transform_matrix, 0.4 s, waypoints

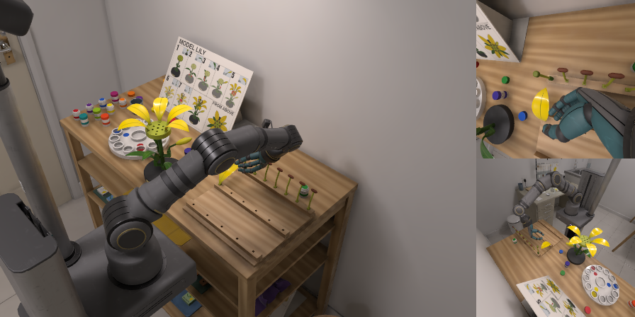R 507 79 117, -62 71 -35, 50 1 -87, 17, tips 13 25 104, 18 55 106, 3 55 105. Base. Camera -238 -669 1022, 54 55 -64, 71 -70 0
matrix: 0.610 0.497 -0.617 0.507 0.709 0.006 0.705 0.079 0.354 -0.868 -0.349 0.117; gripper: 0.017; thumb: 0.013 0.025 0.104; index: 0.018 0.055 0.106; middle: 0.003 0.055 0.105
base: 0.000 0.000 0.000

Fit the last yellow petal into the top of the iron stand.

matrix: 0.609 0.498 -0.617 0.501 0.709 0.006 0.705 0.093 0.354 -0.867 -0.349 0.076; index: 0.018 0.054 0.105
